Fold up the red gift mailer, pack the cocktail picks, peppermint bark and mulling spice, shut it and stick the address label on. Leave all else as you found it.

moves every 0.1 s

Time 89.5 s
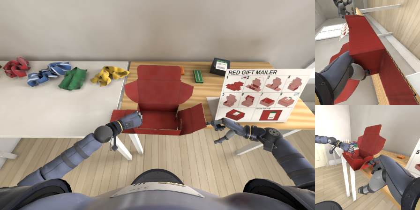C555 R563639304429569490447456572057t515498624i515595626m506544574r490540566l479539559e617603216 L471648334506552585400507503000t512459624i517449625m506455562r490457556l478458551e389615239 E500555

R490487512512486493500i500502499
R489487514513486494500
R487487515513486495500e504501527
R485488514513487495500
R483489514514487496500
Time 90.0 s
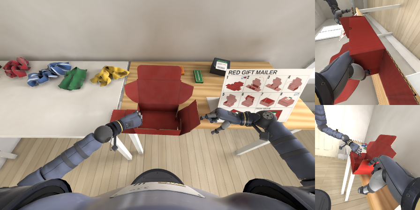C555 R557632311439579491427449545057t515498624i515595625m506544574r490540566l479539559e619603230 L471648334506552585400507503000t512459624i517449625m506455562r490457556l478458551e389615239 E500555

R480490515515487498500i501502500
R478491515515488499500
R475493513514490500500i500503500
R473495511512492502500
R471498509510493503500
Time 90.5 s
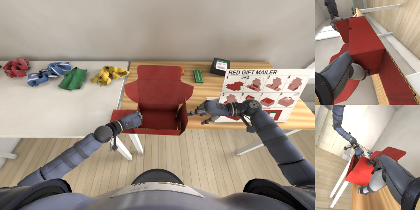C555 R545629318440580499421441516058t515498624i515597625m506544574r490540566l479539559e613609242 L471648334506552585400507503000t512459624i517449626m506455562r490457556l478458551e389615239 E500555

R473499507509495503500
R483500504i499500500
hold
R500500501500500501500
hold
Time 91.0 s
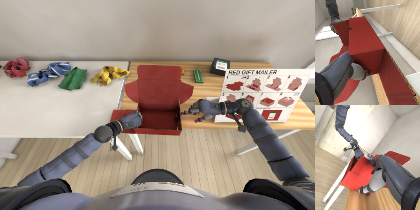C555 R539628319438579502422438509058t515498624i515597625m506544574r490540566l479539559e609613245 L471648334506552585400507503000t512459624i517449625m506455562r490457556l478458551e389615239 E500555

hold
R486511503501500499500t500505500i501497500
R474521504502499499500t500513500i501489500
R469524504503499500500t500513500i500489500
R472520504503499499500t500512500i500488500
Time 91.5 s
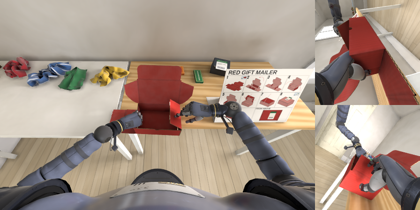C555 R529636320438578504422438506041t515510624i515587625m506544574r490540566l479539559e604617247 L471648334506552585400507503000t512459624i517449626m506455562r490457556l478458551e389615239 E500555

R479513503501499496500t500511500i500488500
R487507503500500494500t500510500i500488500
R493504502499501491500t500509500i500488500
R494503501499500489500t500498500i500497500
R494504501499500488500t500505499i501494499m500500499r500500499
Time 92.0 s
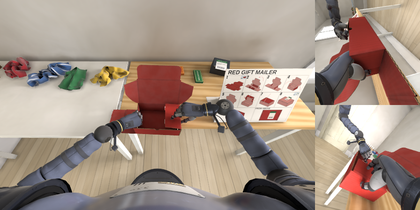C555 R524638321450587504414450506031t515514625i515576626m506544574r490540566l479539559e602617251 L471648334506552585400507503000t512459624i517449626m506455562r490457556l478458551e389615239 E500555

R495505501499500487500m500500498r500500498l500500499
R496505501499500485500t500509499i501493499
R497504500498500485500m500500498r500501498l501500498
R498504500498500485500
R498504501499500485500
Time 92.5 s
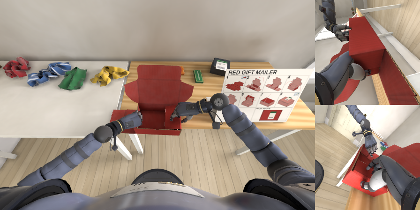C555 R524640321474597502404474507027t515517624i515574625m506544571r490541563l479539557e604614258 L471648334506552585400508503000t512459624i517449626m506455562r490457556l478458551e389615239 E500555

R499504501499500485500
R500503501499500486500
R501503500499500487500
R501503500499500487500t500503500
R501502500499500488500i500494499
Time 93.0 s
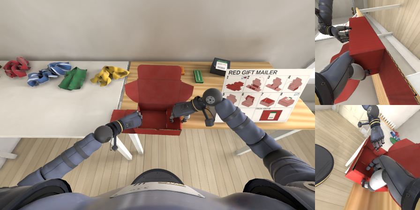C555 R525641321498600501400498507023t515521624i515573625m506544571r490541563l479539557e603611266 L471648334506552585400508503000t512459624i517449626m506455562r490457556l478458551e389615239 E500555

R501502501499500490500t500504500i500491499
R502502501499500492500t500505499i500492499
R502502501499500494500i501493499
R502501501500500496500
R502501501500500497500t500501500
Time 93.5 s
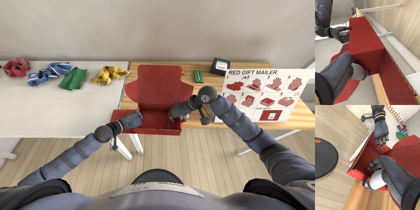C555 R525642321509600500401509507018t515524623i515572625m506544571r490541563l479539557e601610270 L471648334506552585400508503000t512459624i517449626m506455562r490457556l478458551e389615239 E500555

hold
Rt500501500
hold
hold
R501504501499500496500i500495499 L499507500500500501500
R501507501499500491500t500498501i500498500m500500501r500500501l500500501 L499505501501500501500
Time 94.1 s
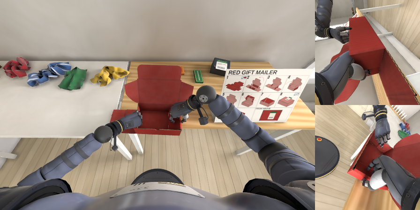C555 R526642321514599499401514507017t515525623i515571625m506544571r490541563l479539557e600610272 L471648334506551586400508503000t512459624i517449626m506455562r490457556l478458551e389615239 E500555

R500508501499500489500t500495501i500502501m500500502r500500502l500500502 L499504501502500501500
R500509501499500489500t500495501i500504501 L499502502503499501500
R499509501499500490500i500504500m500500502r500500502 L499500502503499501500
R499508500499500491500m500500502l500500501 L500499502503500500500
R500505500500500494500 L500499502
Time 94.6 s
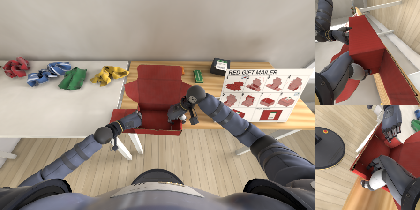C555 R526646321532595498405532507025t515520625i515576625m506544574r490541566l479539559e595610277 L471647334506548588400507503000t513460624i517449626m506455562r490457556l478458551e390616237 E500555

hold
hold
hold
hold
Rt500505500i500501501
Rt500506500
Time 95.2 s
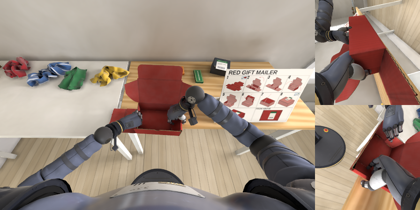C555 R526646321532595498406532507025t515521625i515576625m506544574r490541566l479539560e595610277 L471647335506547588400507503000t513460624i517449626m506455562r490457556l478458551e390615237 E500555

hold
Rt500505500i500499500
Rt500501499i500497499
Rt500506498i501490498m500500499r500500499l500500499
Rt500507498i501489498m500500498r500500498l500500498
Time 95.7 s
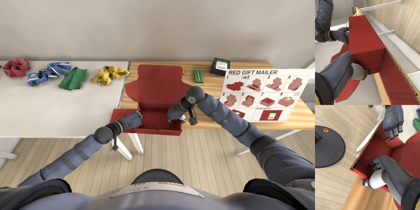C555 R526646321532595498406532507019t515526624i515576625m506544574r490541566l479539559e595610277 L471647335506547588400507503000t513460624i517449626m506455562r490457556l478458551e390615237 E500555

R501501500t500507499m500500497r500500497
Rt501509498m500500497l501500498
R501500500t501510498i501493499r500500498
Rt501510498i501492499m500500498l500500498 Lt510461477i509539474
R500499500t501510498i501491499r500500498
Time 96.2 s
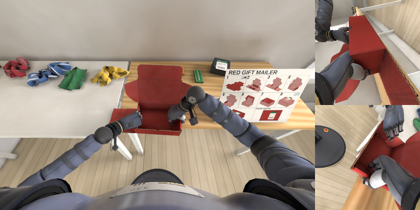C555 R527646321532595498406532507010t516531623i516568624m506544570r490541563l479539557e595610277 L471647335506547588400507503000t513460624i517449625m506455562r490457556l478458551e390615237 E500555

R500498500t501511497i501490498
R501498500t501513497i501490498m500500499
R501498500t501514496i501490497r500501499l501501499
R501497500t501514496i501490497m500500499
R500497500t501514495i501489497 L500500500
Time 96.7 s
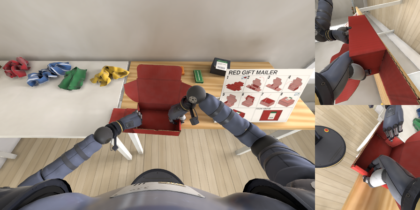C555 R527646320532595498406532507001t516537623i517562624m506544569r490541561l479540555e596610277 L471647335506547588400507502000t513460624i517449625m506455562r490457556l478458551e390615237 E500555

Rt501515494i501488496m500500499
R500499500t501517494i501487496 L500500500501500501500
Rt501519493i501487496m500500499r500500499
Rt502520492i502488496l500500499
Rt502522491i503486495m500500499
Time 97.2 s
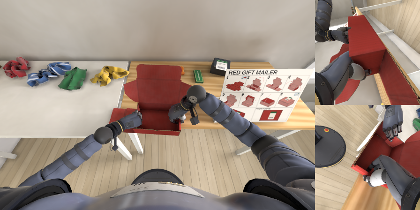C555 R527645320533595498406533507000t516538623i516558623m506545567r490541560l479541554e596610277 L471647335505547588400507502000t513460624i517449625m506455562r490457556l478458551e390616237 E500555

Rt502523490i503484494r499500499
R500499500t502524489i502483493m500499499
R500498500t502524489i502481492l500500499
Rt503525488m500500499r500501499
Rt503526487i504480491
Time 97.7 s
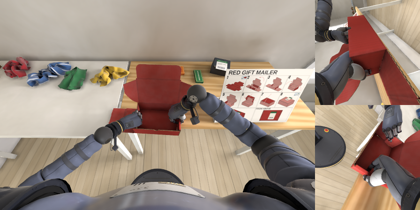C555 R527645320532595498406532507000t516539623i516559623m506545566r490542559l478541553e596609277 L471647335505547588400507502000t513460624i517449625m506455562r490457556l478458551e390616237 E500555

Rt503527487i504479491m500500499r500501499
Rt503527486i504478490
Rt502528486i502476489m500500499r500500499l500501499
Rt503529485
Rt504530484i505475488m500500499
hold
R500499499t504532483i505473487r500501499
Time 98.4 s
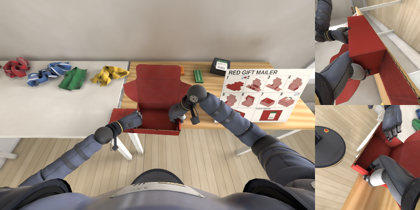C555 R527645321532595498405532507000t516540623i516559624m507544564r490542558l478541552e596609277 L471647335505547588400507502000t513460624i517449625m506455562r490457556l478458551e390616237 E500555

Rt505533482i506472486
hold
Rt505534480i506470484m500501499r500500499l500500499
hold
R500501500500500501500t504529484i505475488 Lt509461477
R500503500500500505500t503526487i504478490m500500499
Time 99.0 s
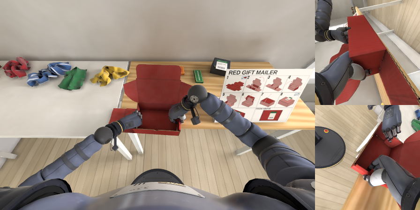C555 R527645320530595498405530507000t516540623i516559624m507545563r490543556l478541551e596609277 L471647335505547588400507502000t513460624i517449625m506455562r490457556l478458551e390616237 E500555

R502503500500500510500t503523489i504481492
R503501499501500514500t503521490i503483493
R504499499502500516500t502520491i501483493
R505499500502500518500t500519492i499484494
R505500500501500519500i502485494
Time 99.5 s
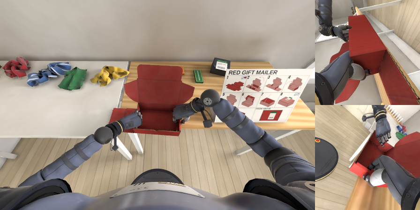C555 R528645320503600500400503507000t517540623i516558624m507546562r490543556l478541551e604610267 L471647335505547588400507502000t513460624i517449625m506455562r490457556l478458551e390616237 E500555

R504501500501500519500i502486495
R503503500501500516500i502487495
R503505500501500512500t502519491i502488495
R502508500500501507500t502518492
R501511500
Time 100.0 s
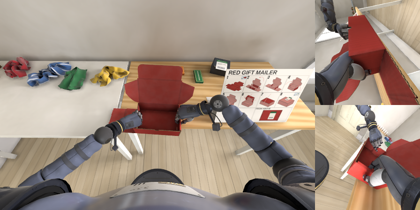C555 R528645321481598503402481507000t517539623i516557624m506547563r490543556l478541551e607611258 L471647335505547588400507503000t513460624i517449625m506455562r490457556l478458551e390616237 E500555

R500514499i502489496
R500518499t501517493i502487494
R500520499
Ri502487495
Ri502488495
R501519498
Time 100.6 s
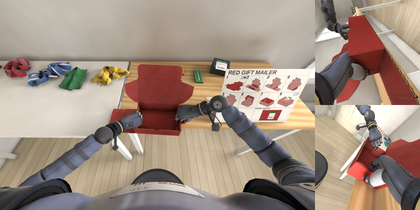C555 R528646322480598504402480507000t517537623i517556623m507547562r490543556l478541551e607612259 L471647335505547588400507502000t513460624i517449625m506455562r490457556l478458551e390616238 E500555

hold
R501516498
R501511499
R501507499
R501503499 L500500501
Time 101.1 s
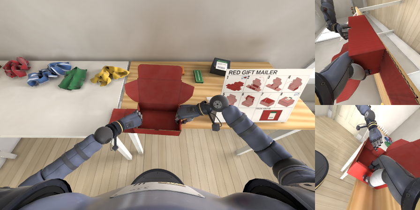C555 R528646321481598503402481507000t516538623i516557623m507547563r490543556l478541551e607611258 L471647335505547588400507502000t513460624i517449625m506455562r490457556l478458551e390616237 E500555

R503502500498499500500 L502500500
R507502501 L507501500
R515502501 L515501500501499500500
R524503502 L523501501
R531503503500499500500 L529500500501499500500
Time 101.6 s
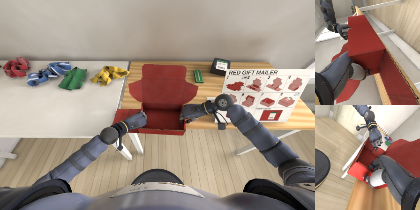C555 R535646321481598502402481506000t516538623i516557624m507546563r490543556l478541551e610609257 L478647335505547588400507501000t513460624i517449625m506455562r490457556l478458551e396620236 E500555

R534503503499498500500 L533500500501498500500e539523494
R536503503499498500500 L534501500e543522493
R537503503499498500500 L534501500500498500500e542519495
R534503503 L532500501e538514497
R530503503499499500500 L529500501501499501500e533510498
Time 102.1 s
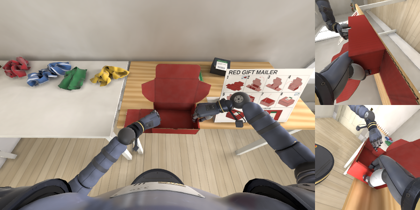C555 R553645323481598502402481503000t516538623i516557624m507546563r490543556l478541551e616604254 L495647335502547588400507498000t513460624i517449625m506455562r490457556l478458551e417630234 E500555

R524503502 L523500500501499501500
R517503501499499500500 L516500500t508461477i509539474
R510503500 L509501500
R505503500
hold
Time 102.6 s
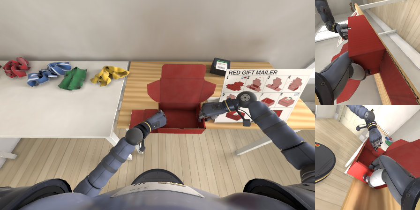C555 R559646324481598501402481502000t516538623i516557624m507546563r490543556l478541551e618601253 L501647335501547588400507497000t513460624i517449625m506455562r490457556l478458551e425632234 E500555

hold
L500500500501500500500
Rt501513496i502490496 Lt506469485i506531483
R501501500499501498500t500504499i500496499m500499500 L500500500500500500500t502489497i502511496
R501500500499501496500t500499500i500501500m500500501 L500499501499500500500t500501500i500499500
R500498500500501495500t500498500i500502500m500501500 L500497501498500500500t500501500i499498500
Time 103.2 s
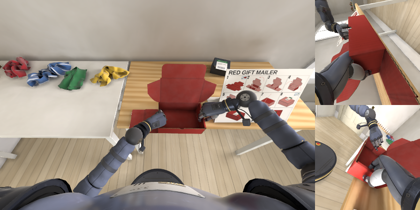C555 R559645324485599501401484503001t516537623i516559624m507546563r490543556l478541551e619601253 L501647335501549587400507497000t512462625i517448626m506455562r490457556l478458551e425632234 E500555

R498495499500501494500t500497500i500503500 L500496500496500500500t500502499i499497500
R498491498499500493500t500496500i500503500 L500493499493500500500t500503499i499496499
R498487498499500492500t499485501i499514501m500500502r500499502l501499504 L500491499490500500500t502512499i499486499m500501505r500502504l500502504
R498484497500502492500t499477501i499522501m500498505r500498506l500499503 L500489499487499499500t502519500i499479500m500501504r500501504l500501503
R497481496500503493500t499472501i499528501m500497508r500500505l501498506 L500487498484498499500t502524501i499475501m500501508r500502507l501502505e506501520
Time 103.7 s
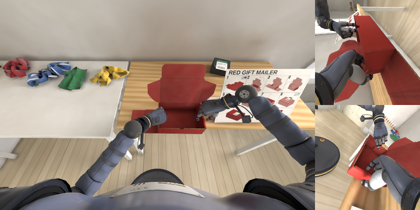C555 R559639322498600501400498505030t515518625i515579625m507546567r490541560l478540554e620598255 L501643334501563577400507495019t514477624i515430625m507456567r490458559l478460554e426632238 E500555

R496479496499504496500t500472500i500525501m500499506r500499503l500500503 L500483497482497499500t501525500i500475500r500500504l501500503e504499527
R496480498500505499500t500475498i500522498m500499505r500500502l500500503 L499479497481496498500t501526500i500475500m500500506r500499503l500500503e500496534
R496483499500506500500m500499504r500500502l500500502 L497478498481495498500t500522499i500479499r500500502l500500502e499494535
R494487499500507500500r500500502 L495480498481494498500t500514498i500486498r500500502e503494532
R490492500500510500500r500500502 L495484497481494497500l501500501e499492529
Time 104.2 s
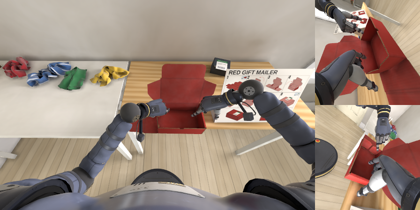C555 R556630322500600501401500516070t515489623i515603625m507543574r490541564l478540558e622594256 L499634331498586552402507484069t515511623i515396624m506457574r490459564l478460558e427630255 E500555

R486498500500513501500l501500501 L493489495482494496500m500500501r500501501l501500501e496493524
R481501501500516501500r500500502 L486494492483494495500r500501501e494496510
R478502502500518500500r500499501 L479497489484494494500
R477502503500518500500r500499501 L472499485484493492500l500501501
R478504504500518500500 L466501482485493491500r500500501
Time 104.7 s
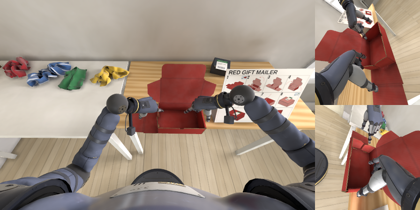C555 R546631323500600500411500545070t515488623i515603625m507543574r490540566l479540559e620598256 L489631325504597524405512470071t515512623i515395624m506457574r490460566l479461559e423629258 E500555

R479508506500518499500 L463502479486493490500
R481515506499517498500 L463504478487493489500e479500466
R485527505499513498500 L468512479489494490500e483500461
R490539503499509499500 L474522482492495492500e487499460
R495543501499506499500 L484529487495496496500
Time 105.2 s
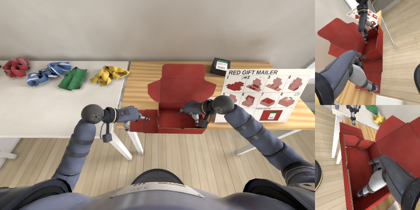C555 R538644325502600498424503565070t515488623i515603624m507543574r490540566l479540559e611608256 L473638313520598506412520457071t515512623i515395624m506457574r490460566l478461560e413629239 E500555

R499539501500505499500 L492531492498497498500
R500531501 L500530497499497499500
R500524500 L505528499
R500516499 L508522500500499500500
R501512499 L510514501
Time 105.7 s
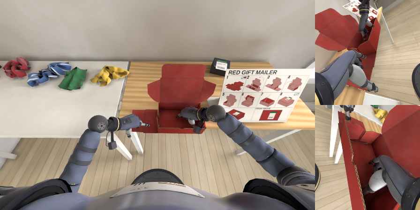C555 R537656326501600500427501568071t515488623i514604624m507543574r490540566l479540559e608612253 L475652312521598505414521454071t515512623i515395624m506457574r490460566l478461560e414629231 E500555

R501511499498501499500i501502499 L512506509497500499500
R501511500 L516500517492501498500e515506528
R501510500497500498500i502503499 L522496518487502498500e520506537
L528494514485501499500
Ri502505499 L531494507487501499500
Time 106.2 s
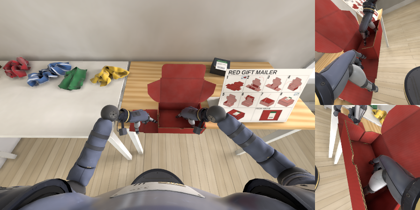C555 R537656326500600500427500568072t515487623i515604624m507543574r490540566l479540559e608612252 L486651318523596487414514452071t515512623i515395624m506457574r490460566l478461560e422631244 E500555

L531495500491501499500e512500520
Rt501501500i502505498 L527497493494501497500i500499500e502499509
Ri502504499 L522499488496501496500e501501499
Rt501501500 L516501485495501496500
L511501486495502497500
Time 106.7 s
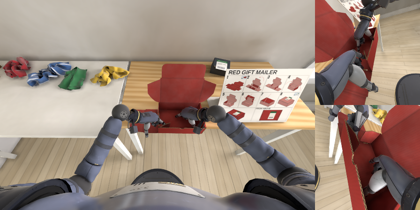C555 R538656326501600500427501568074t515487622i515608623m507543574r490540566l479540559e608612252 L498650311528593476413514452070t515512623i515396624m506457574r490460566l478461560e426632248 E500555

R501510499t501502500 L507501491496502498500i501497499
Rt501503500i502500500
Rt501504501 L500501501
Ri502499501 L497501505500500500500
Rt501505501i501498501 L489501514502499502500
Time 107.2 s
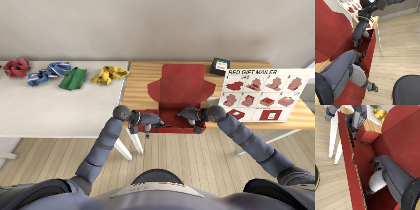C555 R538656326501600500427501568074t515487622i515608623m507543574r490540566l479540559e608612252 L498650311528592474413514453071t515512623i515394624m506457574r490460566l478461560e427632248 E500555

Ri501497501 L481500522505498504500
L474501520508498505500i500498499
Ri501496502 L471502512509498504500i500499499
Ri502495502 L470504504510498503500i500499500
L472506500510499501500
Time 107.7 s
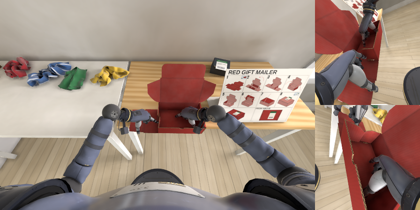C555 R538656326501600500427501568073t515488622i515609622m507543574r490540566l479540559e608612252 L484651317523597490414515452071t515512623i516395624m506457574r490460566l478461560e418630247 E500555

Ri502494502 L482504499507500500500i500498499
Rt501504501
Ri502493502 L500501502
Ri502492502
Ri501490503
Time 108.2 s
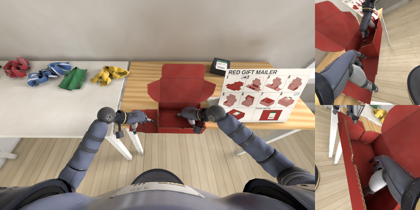C555 R538656326501600500427501568073t516487622i516608622m507543574r490540566l479540559e608612252 L481652317523597494414517453071t515512623i516394623m506457574r490460566l478461560e415629243 E500555

Ri501488504
Ri501486504
Ri501484504
Rt500505501i501484504
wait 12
Rt500504501i502485504
hold
hold
hold
hold
hold
hold
Rt500505501
hold
hold
hold
hold
Rt499504501
hold
hold
L491497500497497499500
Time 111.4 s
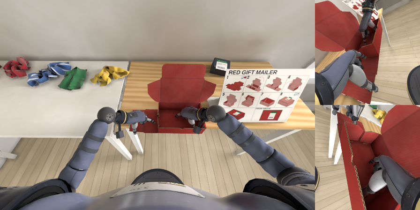C555 R537656327500600500427500569071t515488622i515605624m507543574r490540566l479540559e608613252 L481651317523597494414517452071t515512623i516394623m506457574r490460566l478461560e415629243 E500555

L481493498493494497500e494498493
L476493496491492496500
L478496494490490495500
L480499492490487493500
L482502489490486492500
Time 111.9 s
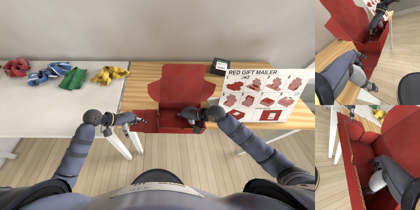C555 R537656327500600500427500569071t515488622i515605624m507543574r490540566l479540559e608613252 L470649313535592483426516434071t515512623i516394623m506457574r490460566l478461560e411628236 E500555

L484503487491485492500
L486503485492484491500
L489503484494484491500
L490503484495484491500e513497460
L491503484495484491500
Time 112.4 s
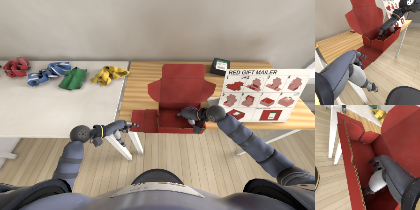C555 R537656327500600500427500569071t515488622i515605624m507543574r490540566l479540559e608613252 L464650305555583486452517414071t515512623i516394623m506457574r490460566l478461560e414627217 E500555

L492504484495484490500
L493504485496484490500
L494505485497484490500
L496505486498484490500e514486463
Rt500504501i501486504 L497505487499483489500e510483465
